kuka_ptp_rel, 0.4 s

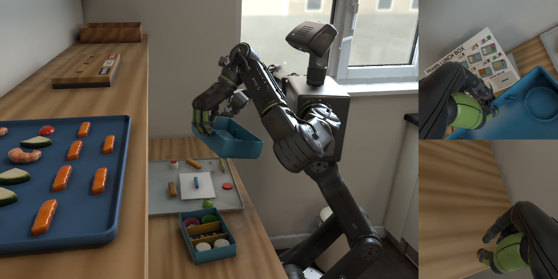R joints 84 82 -103 136 37 -75 91, 380 -334 73, 0 0 -100, 90 -43 0, 2, tips 15 35 124, 16 59 125, 7 44 74, -10 41 66, -21 39 59. L joints 112 69 -67 121 83 -114 69, 381 332 373, -1 0 -100, -90 -43 1, 0, tips 16 -41 124, 20 -54 126, 5 -53 124, -12 -51 121, -28 -51 109. Torso joints 451. Base. Camera 303 1247 740, 7 -92 -40, -100 -8 0

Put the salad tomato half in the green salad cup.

R: GRIP(2.0)
SET_base({forward 15.2, left -15.5, turn_left 13.50})
